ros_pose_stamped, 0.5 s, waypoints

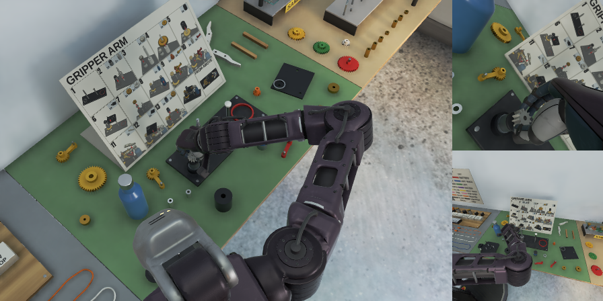R 485 -182 78, 8 -14 -99, 87 50 0, 19, tips 13 24 104, 20 55 105, 5 55 105, -9 36 47, -19 36 43. Base. Camera -56 28 1022, 46 -26 -85, -50 -87 0
pose: {position: {x: 0.4855, y: -0.1819, z: 0.0780}, orientation: {x: 0.499, y: 0.863, z: -0.040, w: 0.067}}
gripper: {position: 0.0188}
thumb: {thumb_x: 0.0131, thumb_y: 0.0235, thumb_z: 0.1045}
index: {index_x: 0.0199, index_y: 0.0550, index_z: 0.1053}
middle: {middle_x: 0.0050, middle_y: 0.0548, middle_z: 0.1047}
ring: {ring_x: -0.0089, ring_y: 0.0359, ring_z: 0.0467}
little: {little_x: -0.0185, little_y: 0.0355, little_z: 0.0428}
base: {forward: 0.0000, left: 0.0000, turn_left: 0.000}

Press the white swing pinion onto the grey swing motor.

pose: {position: {x: 0.4854, y: -0.1819, z: 0.0780}, orientation: {x: 0.499, y: 0.863, z: -0.040, w: 0.067}}
gripper: {position: 0.0033}
thumb: {thumb_x: 0.0131, thumb_y: 0.0355, thumb_z: 0.1005}
index: {index_x: 0.0185, index_y: 0.0479, index_z: 0.1034}
middle: {middle_x: 0.0052, middle_y: 0.0490, middle_z: 0.1029}
ring: {ring_x: -0.0091, ring_y: 0.0361, ring_z: 0.0463}
little: {little_x: -0.0182, little_y: 0.0356, little_z: 0.0429}
base: {forward: 0.0001, left: 0.0001, turn_left: 0.000}
